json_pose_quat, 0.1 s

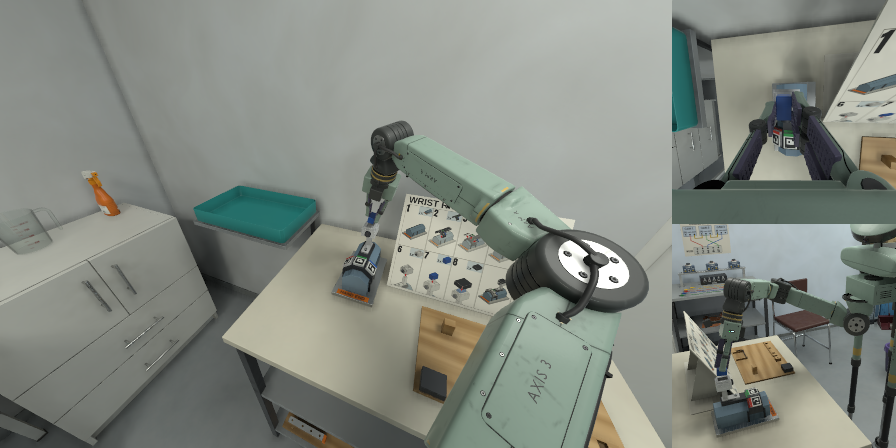R 836 145 1027, 33 16 -93, -4 -98 -18, 19. Base. Camera 239 33 1360, 79 31 -53, 37 -93 0
{"arm": {"position": [0.836, 0.145, 1.027], "rotation": [0.085, -0.982, 0.033, -0.165], "gripper": 0.019}, "base": [0.000, 0.000, 0.000]}

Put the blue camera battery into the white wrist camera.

{"arm": {"position": [0.836, 0.146, 1.023], "rotation": [0.079, -0.983, 0.033, -0.163], "gripper": 0.000}}
